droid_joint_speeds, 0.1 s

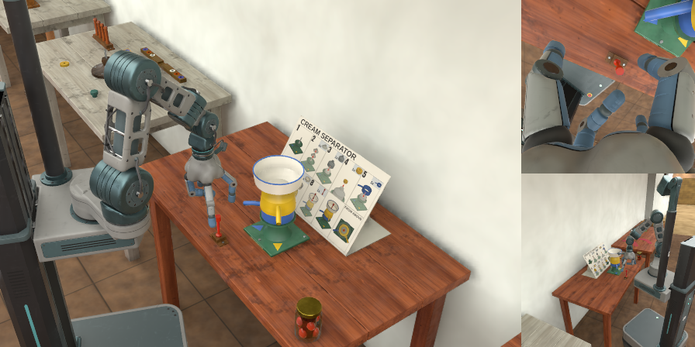R joints 64 -102 9 135 0 37 127, 348 20 147, 0 0 -100, 2 -100 0, 160, tips 0 -95 157, 73 0 157, 0 95 157, 18 0 125. Torso joints 554. Base. Camera 197 -1358 1216, 18 80 -58, 98 -22 0

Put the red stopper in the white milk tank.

[-0.03, 0.13, 0.17, -0.07, 0.00, -0.10, -0.11, 0.00, 0.000, 0.070, 0.000, -0.058, 0.000, -0.007, 0.000, -0.074, -0.001, -0.197, 0.000, 0.187, 0.000, 0.000, 0.000, 0.00]
